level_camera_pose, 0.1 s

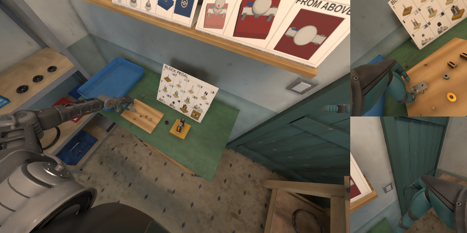R 415 233 134, 0 82 57, 100 0 -1, 96, tips 15 -12 123, 21 106 124, 4 106 125, -13 107 122. L -351 787 472, 0 100 0, -52 0 -86, 22, tips 15 -21 124, 15 -73 126, 7 -43 74, -10 -40 66. Base. Head 31 64. Camera 845, 0 90 44, 100 0 0
R604558283500582557600500499096t500500500i500500500m500500500r500500500 L412697368500600500448500414022t500500500i500500500m500500500r500500500 B500500500 E500500

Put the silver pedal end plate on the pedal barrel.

L412699368501600500448501414022t500500501r500500499
